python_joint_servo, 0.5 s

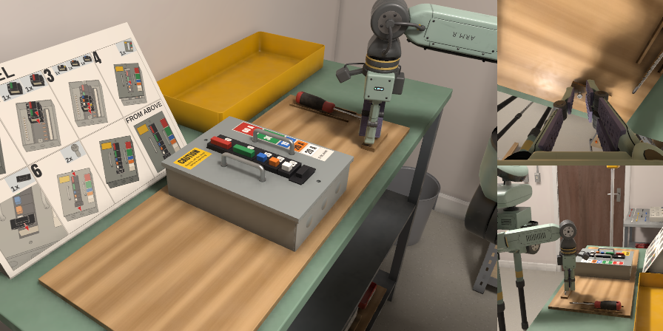R joints 106 103 -73 120 -70 98 0, 512 -271 46, 0 0 -100, 30 -95 0, 20. Torso joints 582. Base. Camera 300 608 548, 42 -71 -56, -86 -50 0
arm.servo_j([1.848, 1.804, -1.278, 2.089, -1.219, 1.704, -0.003])
arm.gripper.move(0.020)
torso.move(0.582)
base.move(0.000, 0.000, 0.000)

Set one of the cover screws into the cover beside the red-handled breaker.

arm.servo_j([1.850, 1.802, -1.277, 2.092, -1.222, 1.701, -0.002])
arm.gripper.move(0.007)
